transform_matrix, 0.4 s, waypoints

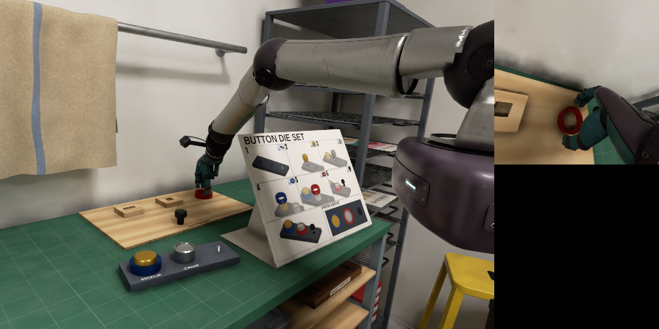R 625 -504 38, 0 0 -100, 58 -81 0, 69, tips 15 5 124, 23 89 125, 6 89 125, -10 40 66, -22 39 59. Base. Camera 267 502 369, 21 -95 -22, -97 -23 7
matrix: 0.812 0.583 -0.002 0.625 0.583 -0.812 0.002 -0.504 0.000 -0.003 -1.000 0.038; gripper: 0.069; thumb: 0.015 0.005 0.124; index: 0.023 0.089 0.125; middle: 0.006 0.089 0.125; ring: -0.010 0.040 0.066; little: -0.022 0.039 0.059
base: 0.000 0.000 0.000

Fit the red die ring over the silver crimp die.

matrix: 0.813 0.583 0.000 0.625 0.583 -0.813 0.001 -0.503 0.001 -0.001 -1.000 0.025; gripper: 0.058; thumb: 0.015 0.009 0.124; index: 0.023 0.084 0.125; middle: 0.007 0.084 0.125; ring: -0.010 0.041 0.066; little: -0.021 0.039 0.058
